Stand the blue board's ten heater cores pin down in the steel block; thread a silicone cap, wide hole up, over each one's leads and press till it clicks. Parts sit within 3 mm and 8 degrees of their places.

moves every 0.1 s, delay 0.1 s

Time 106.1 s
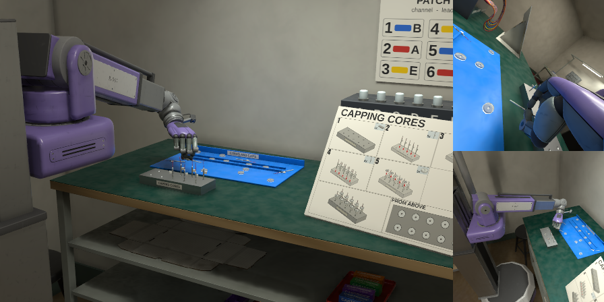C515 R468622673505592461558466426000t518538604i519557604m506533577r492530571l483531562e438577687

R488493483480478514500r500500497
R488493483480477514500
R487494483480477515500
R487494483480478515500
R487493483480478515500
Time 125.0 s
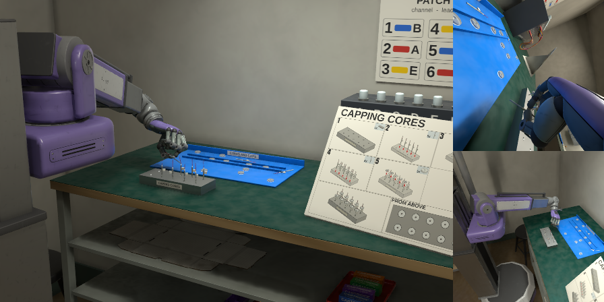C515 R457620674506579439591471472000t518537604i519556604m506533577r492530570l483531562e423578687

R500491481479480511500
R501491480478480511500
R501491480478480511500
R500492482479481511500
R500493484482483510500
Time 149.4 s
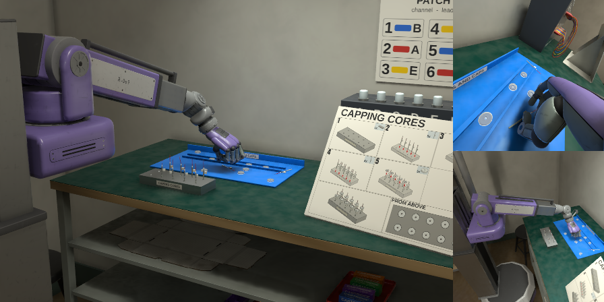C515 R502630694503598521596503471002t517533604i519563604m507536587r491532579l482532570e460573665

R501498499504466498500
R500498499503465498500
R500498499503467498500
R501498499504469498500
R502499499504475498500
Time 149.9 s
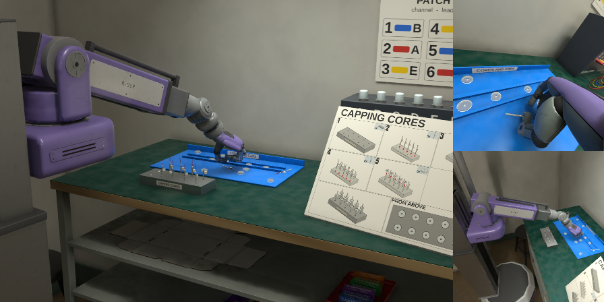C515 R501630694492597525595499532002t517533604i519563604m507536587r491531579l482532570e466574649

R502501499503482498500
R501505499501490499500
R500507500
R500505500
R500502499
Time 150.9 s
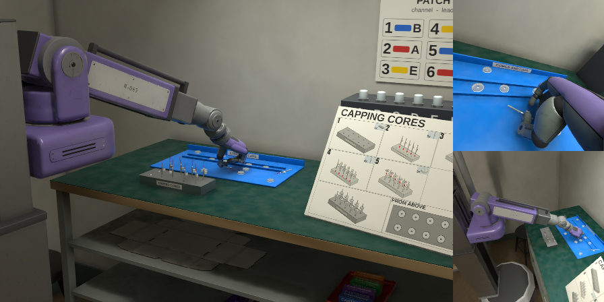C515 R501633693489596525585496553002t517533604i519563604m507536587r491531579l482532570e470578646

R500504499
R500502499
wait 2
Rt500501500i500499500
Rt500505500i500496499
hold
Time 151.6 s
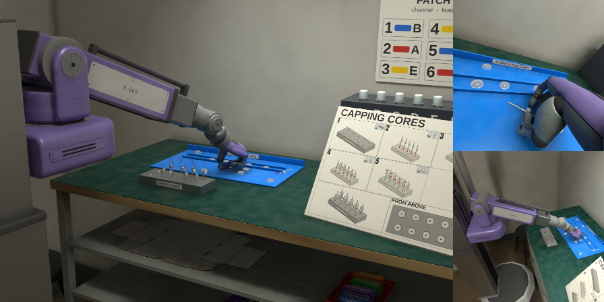C515 R501635693489596525585496552000t518534604i519562604m507536587r491531579l482532570e470579646

Ri501496499
Ri501496499
Ri501496499
Rt500498500i500499500r500500499
Rt500500499i500498499m500499496r500499496l501500497
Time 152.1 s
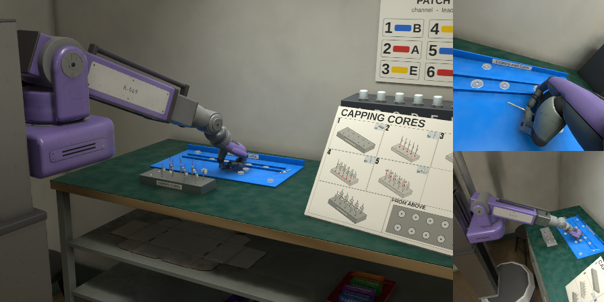C515 R502635693489596525585496552000t518537604i519558604m507536587r491531579l482532570e470579646

Rm500498496l501499496
R500499500t500503499i500497498m500498496r500499496
R500498500m500498496r500499496l501499496
R500497499m500498496r500499496
R500497499t500502499i501497499m500499496r500499496
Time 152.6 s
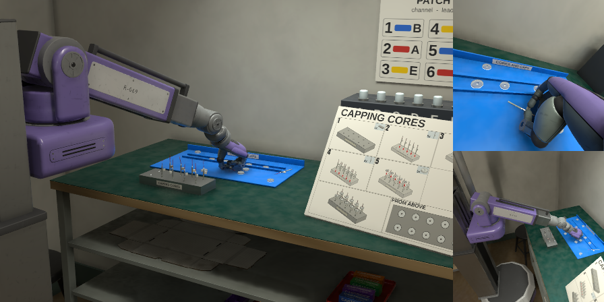C515 R501635693489596525585496552000t518537604i519557603m507533581r491530573l483531564e470579646

R500496499r500499496
R500495500r500500497
R500494499i500498499
R500494499
hold
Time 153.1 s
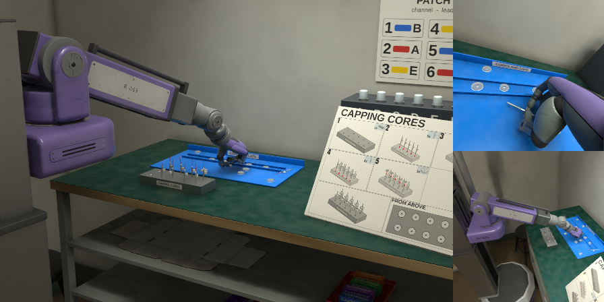C515 R501632693489596525585496552000t518537604i519557603m507533578r492530571l483530563e470577645

hold
hold
hold
R500497500
R500494500
R499494501
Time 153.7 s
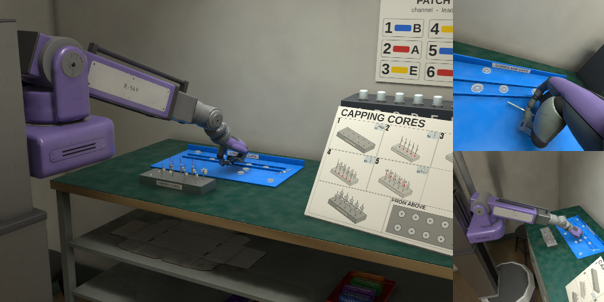C515 R501631693489596525585496552000t518537604i519557603m507533578r492530571l483530563e470576646

R496494501
R488493497
R479491492499500500500
R472490488495500497500
R468489487489501495500t500503497m500501500l501501501
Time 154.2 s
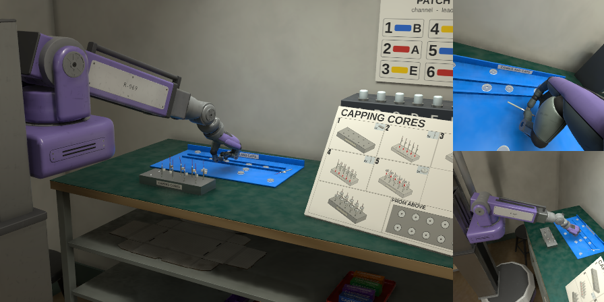C515 R493627691490597522585497552000t518537604i519557603m507533578r492530571l483530563e462572644

R464489486481501491500
R462489485474502488500
R461489483471503485500
R460489482469503484500t500502499m500500499r500500498
R458489479468503484500i501496498r500500497l501500500
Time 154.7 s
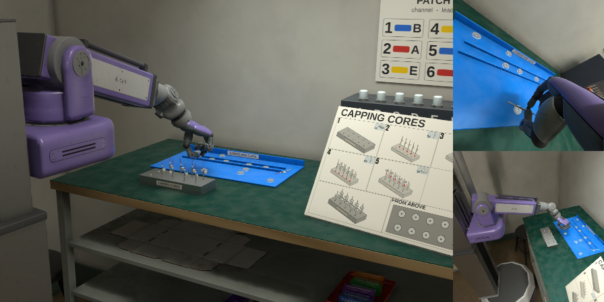C515 R474622681513597477587500549000t518538603i519558604m507534578r492530571l483531563e436565653

R458489477468503485500m500499498
R458489474468504485500r500500497l500500499
R459489472468504485500r500500497
R462490471470503486500
R465492470472503487500
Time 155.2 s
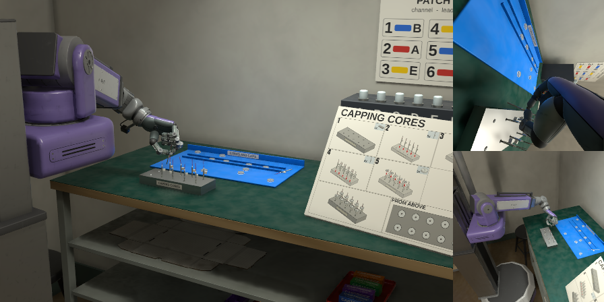C515 R452615666533563430590501544000t518537604i520557604m507533576r492530569l483531561e410571663

R474496473478503490500
R483501478485503494500
R492507486491502498500
R498510494
Rm500500499l501500501
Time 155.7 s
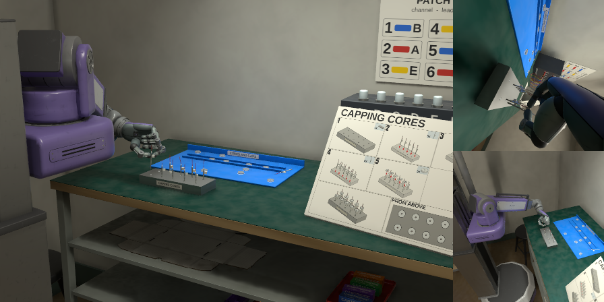C515 R444615656537541417591501541000t518537604i520557604m507533576r492530569l482531561e401580662

R500502499i500497499m500501500
Rm500500501r500499500l501500502
hold
Rm500500502
hold
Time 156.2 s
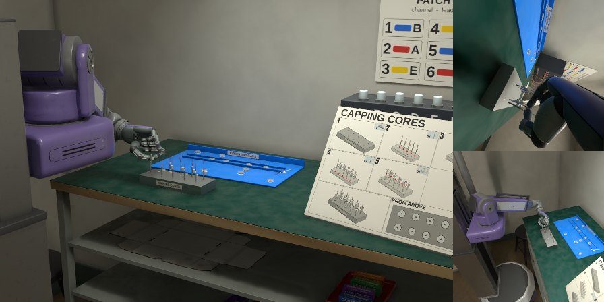C515 R444616656536541416591502541000t518537604i519557604m507533578r492529570l483531562e401580663

R501500500
hold
hold
R501500499r500501500l500501502
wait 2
R500501501498500497500
R499503502497500494500
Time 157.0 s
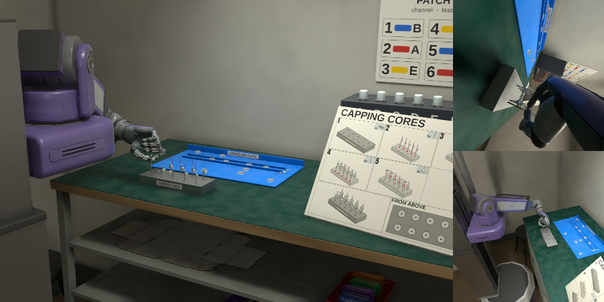C515 R444616656536541416591502540000t518537604i519557604m507533578r492530571l482531563e401582663

R499504501498500495500
R500505499
R501504499
R501503500
R500503500
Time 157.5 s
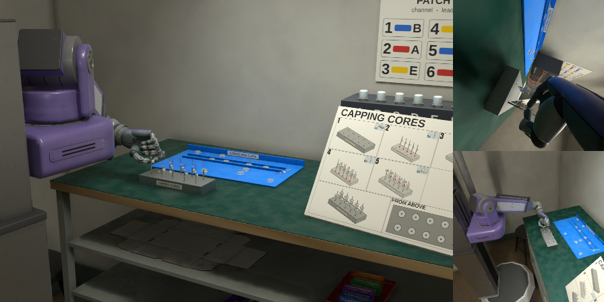C515 R444618657539536415591498541000t518537604i519557604m507533578r492530571l482531563e400586665

R500504501
R500507501
R501509500
R501508499i501496497
R501507499
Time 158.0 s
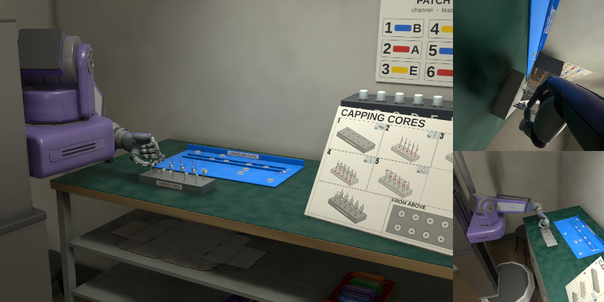C515 R444622657539536415591498541000t518538603i519557604m507533578r492530571l482531563e400589665

R500504499
R500501499500500500500
hold
hold
R501499500t500501500i500498499
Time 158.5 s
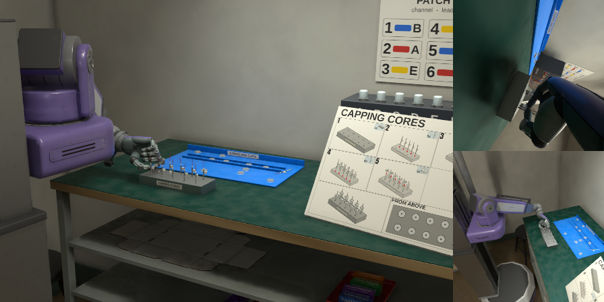C515 R444624657539536415591498541000t518538604i519557604m507533578r492530571l482531563e400590665

R500499501t499500500i500500501r500500499
R499498503t500499500i500501500r500500501
R498497506r499500500
R498495512500499502500t501498500i500501500r500500499
R501495516501498506500t500496500i499505500m500501503r500500502l500500502
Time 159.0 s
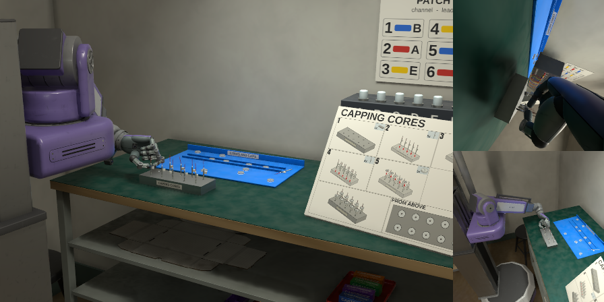C515 R443622661539537415591499541000t518536604i519558604m507533578r492530571l482532564e399589668

R515497517505495516500t500497500m500501505r500501503l500500504
R532499517510492527500m500501503l500500504
R549502515519487535500m500501503r499501503l500500504
R562503515527484538500m500501503r499501503l500501503
R567502514533486531500
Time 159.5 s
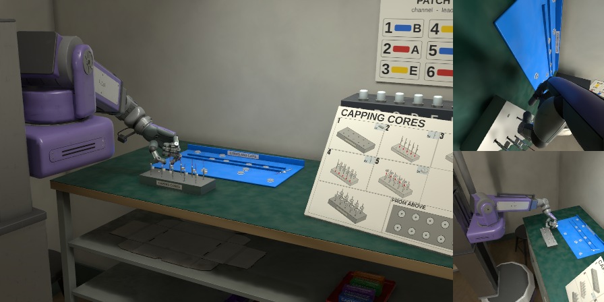C515 R462624670524572435575529560000t518533604i518563604m507535583r491531576l482531568e425569661

R570501513536490523500m499501503r500500502l500501502
R571501510535496515500
R571501508531502509500
R569502506525507506500i500499500m500501501
R567503505519511505500
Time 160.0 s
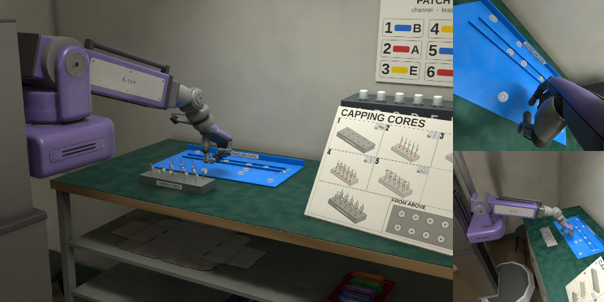C515 R498626678503599486567509574001t518533604i518563604m506536586r491532578l482532570e465566644

R563504505515512506500
R561503504512511507500
R561503503508509506500
R559503503505506504500
R555503503503503502500
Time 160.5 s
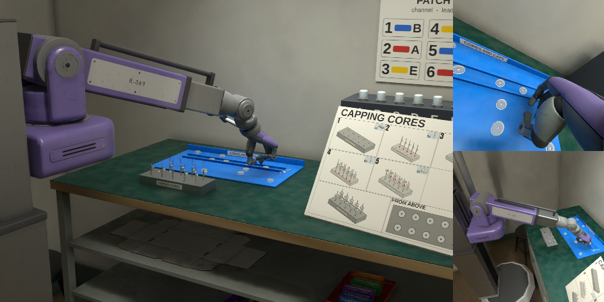C515 R530628681491599505578504562001t518533604i518562604m506536587r491532578l482532570e496571643

R547503502
R535503500
R521504498
R509506497
R502507498
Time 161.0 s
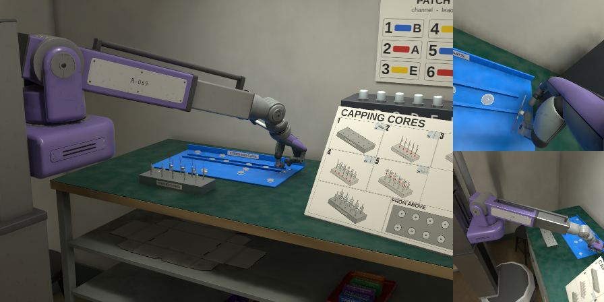C515 R546631681490599506578504562001t518533604i518562604m506536587r491532578l482532570e512573644

R499505499
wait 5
R499499499
hold
R499499500
hold
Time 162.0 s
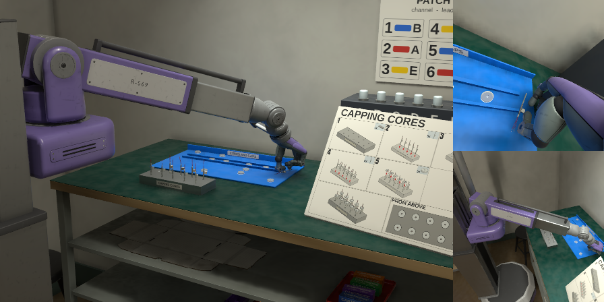C515 R546633681491599506579504562001t518533604i518562604m506536587r491532578l482532570e511575644

hold
R499502500501502500500
R499505500501503500500
R500506500
R500505500
hold
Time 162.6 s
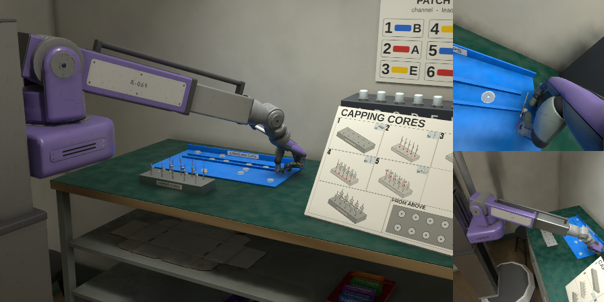C515 R546635681491599507580503560001t518533604i518562604m506536587r491532578l482532570e511577644

R499501499
hold
Ri500501501
Rt500501501i500499501
Rt500505500i501496500
Ri500496500
Ri501496499
Rt500502500i500496499
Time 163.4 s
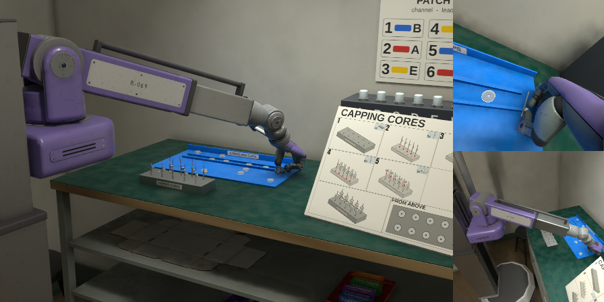C515 R545635681491599507580503560000t518537604i519558604m506536587r491532578l482532570e510577644

Ri501496499
Rt500498500i499500500
Rt500500499i500498499m500499498r500499497l501500499
Ri500499499m500498496r500499496l501499496
R500498500t500503499i500498499m500498496r500499496l502499496
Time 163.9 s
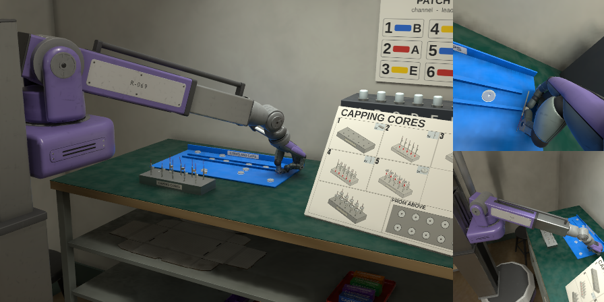C515 R545635681491599507580503560000t518537603i519555603m506536586r491531577l482532569e510577644

R500496500i500498499m500498496r500499496l501499496
R500496499i500497499m500498496r500499496l501500496
R500497499i500498499m500499496r500499496
Rr500499496
Rm500500498r500500497l501500500
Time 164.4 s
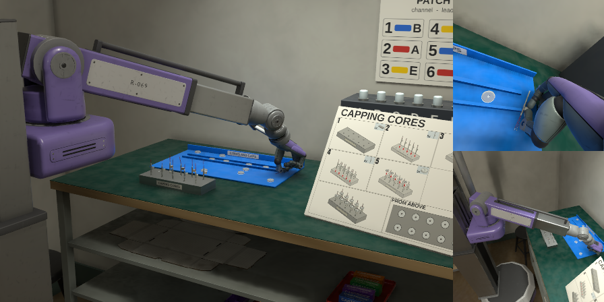C515 R546634681491599507580503560000t518538604i520554603m506533580r492530572l483531563e510577644

hold
hold
R500495499
R499490499
R498486498501501497500
R495486496503501494500
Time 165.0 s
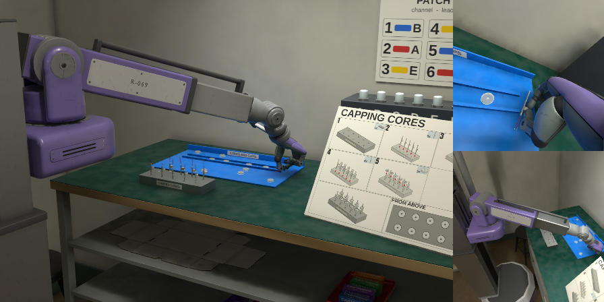C515 R545631681492599507581502559000t518538604i519555603m506533578r492530571l483531562e509574644

R486491489507500488500
R478497483509499484500
R474500479502497495500
R474502480494494509500
R482507486492493513500
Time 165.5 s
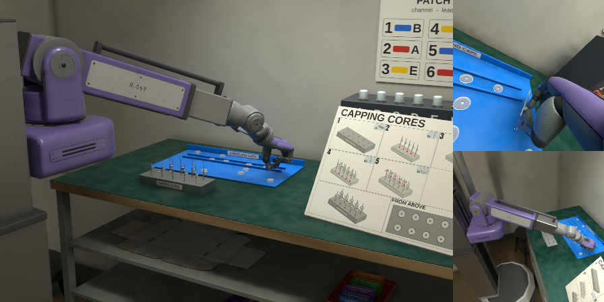C515 R535630673501599512578492563000t518538604i519555603m506533578r492530571l483531562e496574633

R490512492494494511500
R496512497497497507500
R499509499
hold
R500501499
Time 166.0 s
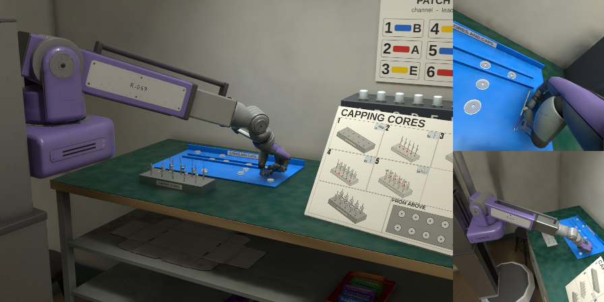C515 R532635671490599506574503567000t518538604i519555603m506533578r492530571l483531562e499576633

hold
hold
Ri500499499r500500499l500500501
R500497500t500501500i500499500r500500499
R500494500t500499500i500501500r499500500l501500500
R499492499r499500500l501500500
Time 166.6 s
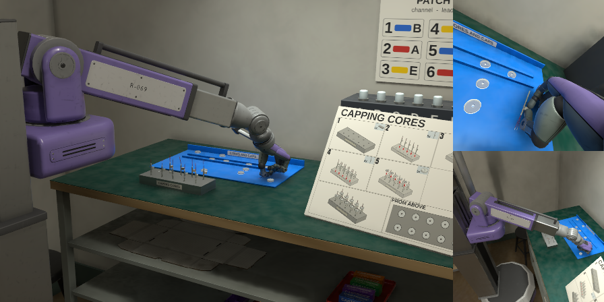C515 R532634671490599506574503567000t518538604i519555603m506533578r492530571l483531562e499575633

R499492499500503500500t500498500r500500499
R500493499501507499500t500496500i499505501m500501503r500501502l500500502
R500495500502514499500t500494501i499508502r500501503l499501504
R498498500503520499500m500501503r500500505l499501505
R498498500503526499500t500498500m500501503r500501504
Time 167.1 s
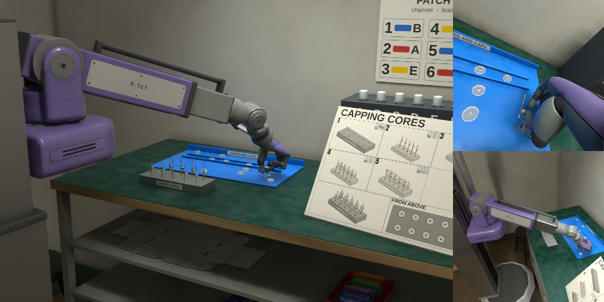C515 R532631671492599509584502555000t518533604i519561604m506534581r491530573l482531564e494574635

R498498500503530498500m500501503r500501503
R498498500504532498500m500501503r500501502l500501504
R498498500504533498500m500501503
R498498500504533498500m500501503
R498498501504532498500
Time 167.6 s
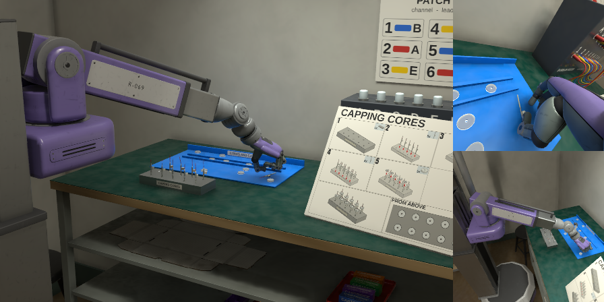C515 R531630671503598518600497502002t518532604i519563605m507536585r491531578l482532570e484574644

R499498501504532498500
R499498501504532499500
R498498501504531499500
R498499501503529499500
R498501501502522499500
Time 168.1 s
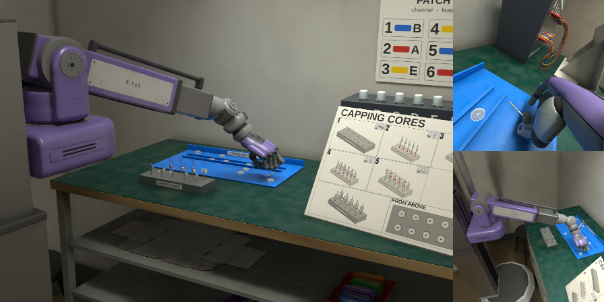C515 R531630672517596520584496447002t518533604i519563605m507536587r492531578l482533570e481575658

R499503500501515500500
R500506499501508500500
R500507499
R500505499
hold
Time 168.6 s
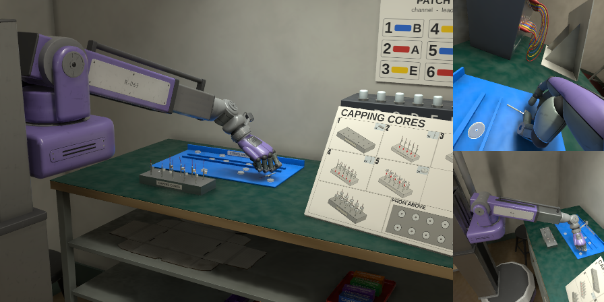C515 R531632672522596518573497431002t518533604i519563605m507536587r492531578l482533570e482578662

hold
hold
R501499499500501500500
R502500499500502500500
R502502499500502500500
R501505500
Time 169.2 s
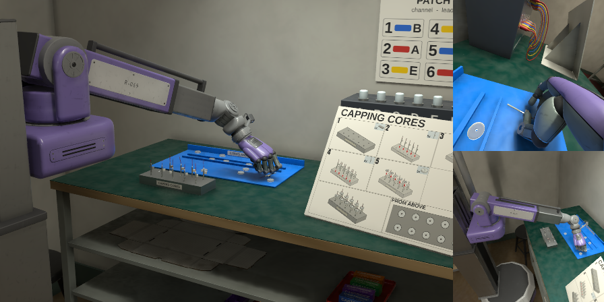C515 R531633672522596518571497430002t518533604i519563605m507536587r492531578l482533570e483578662

R500506500
R499505499
hold
R500501499
hold
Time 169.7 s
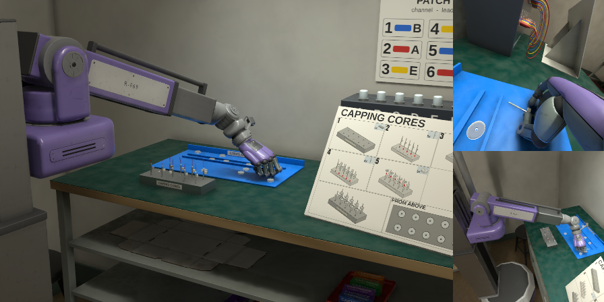C515 R531635672522596518571497430002t518533603i519563605m507536587r492531578l482533570e483580662

Rt499500501
Rt500501501i500499500
Rt499504501i500496499
hold
Ri500496499
Rt500502501i501496500
Ri501496500
Rt500502500i501496499
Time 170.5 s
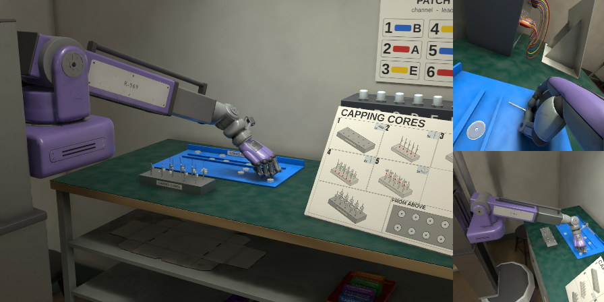C515 R531635672522596518571497430000t518537603i519558604m507536587r492531578l482533570e483580662

Rt500499500i500499499
Rt500501498i500497498m500499497r500499497l501499498
Rm500498496r500499496l501499496
Rt500503499m500498496r500499496
R500499500m500498496r500499496l501499496
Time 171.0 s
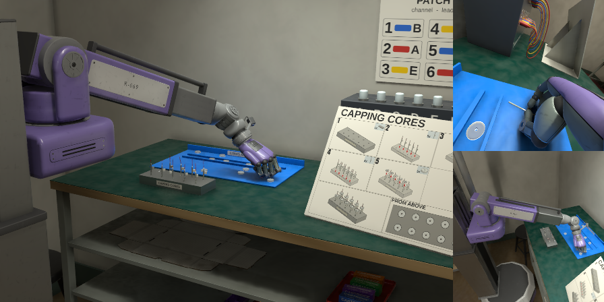C515 R531635672522596518571497430000t518537603i519557603m507535584r492531575l482532567e483580662

R500498499m500498496r500499496l501500496
R500497499m500499496r500499496
R500497499t500502499r500499496
R500497500m500500498r500500497l501500500
R500496500
